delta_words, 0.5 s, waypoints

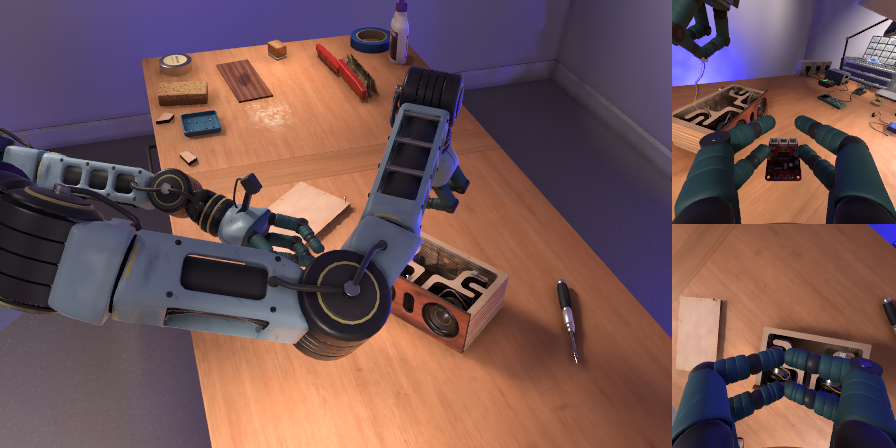R 140 608 798, 8 94 32, 87 9 -48, 0, tips 19 -6 108, 19 7 109, -19 7 109, -19 -7 109. L -30 650 698, 88 23 -41, -39 -13 -91, 19, tips 19 18 129, 19 -16 129, -19 -24 131, -19 23 131. Camera 779, 1 64 77, 100 -2 0

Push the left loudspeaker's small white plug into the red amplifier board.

R left 32 up 22 near 27 tipaway 17 ccw 18 tipright 1t500502499i500499499m500497498r500503498 L right 13 up 52 away 16 tipnear 9 cw 7 tipright 5 open 1t500501500i500500500m500507498r500493498
